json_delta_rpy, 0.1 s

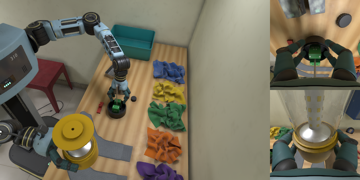R 584 -180 276, 93 25 -26, 26 -97 -1, 97, tips 19 -56 131, 19 58 131, -19 57 132, -19 -56 131. L 536 213 62, 3 -18 -98, 98 20 0, 49, tips 19 32 131, 19 -33 131, -19 -34 131, -19 34 131. Base. Camera 796 -346 847, -19 63 -75, 92 38 8

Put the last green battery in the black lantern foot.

{"right": {"grip": 0.74}, "left": {"position": {"x": -0.5, "y": 0.8, "z": 8.0}, "rotation": {"roll": 0.0, "pitch": 0.1, "yaw": 0.5}}}
